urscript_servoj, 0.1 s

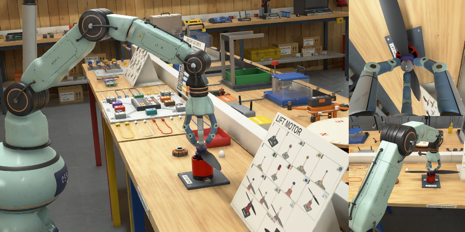R joints 14 39 73 2 62 15, 576 -145 135, -1 0 -100, 87 -49 -1, 34, tips 0 -25 146, 22 13 147, -21 13 147. Torso joints 292. Base. Camera 602 -1868 662, -6 97 -25, 100 5 -6
servoj([0.2456, 0.6749, 1.2720, 0.0316, 1.0872, 0.2570])
rq_move(195)
set_thumb([0.000, -0.025, 0.146])
set_index([0.022, 0.013, 0.147])
set_middle([-0.021, 0.013, 0.147])
set_torso([0.292])
set_base([0.000, 0.000, 0.0000])

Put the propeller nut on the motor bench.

servoj([0.2467, 0.6747, 1.2725, 0.0354, 1.0866, 0.7340])
set_thumb([0.000, -0.025, 0.147])
set_index([0.021, 0.013, 0.147])
set_middle([-0.021, 0.012, 0.146])
